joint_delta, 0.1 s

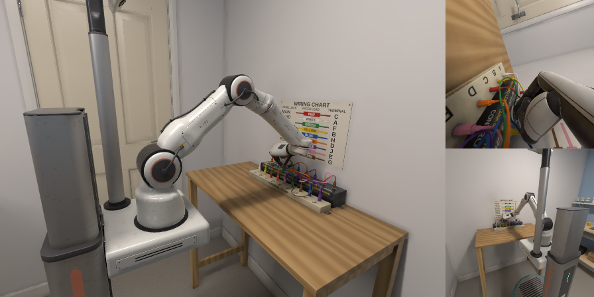R joints 1 44 84 -81 -65 34, 794 198 90, 59 30 -75, -17 95 25, 0, tips 30 62 114, 25 67 177, 9 62 106, -14 57 94, -32 55 85. Torso joints 556. Base. Camera -81 -642 472, 48 84 -24, 87 -50 1

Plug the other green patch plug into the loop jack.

R497508496504506492500t500501500i500501500m500500500r500500500l501499500 B500500500
